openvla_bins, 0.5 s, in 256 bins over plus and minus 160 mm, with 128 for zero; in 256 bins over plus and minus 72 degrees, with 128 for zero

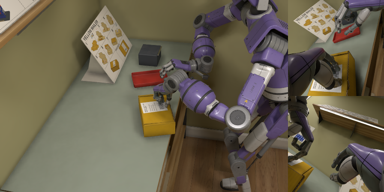R 100 -94 1714, -78 58 24, -60 -56 -58, 14, tips 15 32 125, 24 61 125, 7 61 125, -10 40 66. L 92 32 1618, 3 79 61, 60 48 -64, 19, tips 15 -29 124, 24 -64 125, 6 -64 125, -10 -40 66. Base. Camera 1921, -4 -79 -61

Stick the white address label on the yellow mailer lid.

127 119 129 128 128 128 76 128 121 128 128 136 129 128 135 128 128 128 128 129 111 107 128 128 128 101 128 136 128 127 120 128 128 119 128 128 128 128 128 128 128
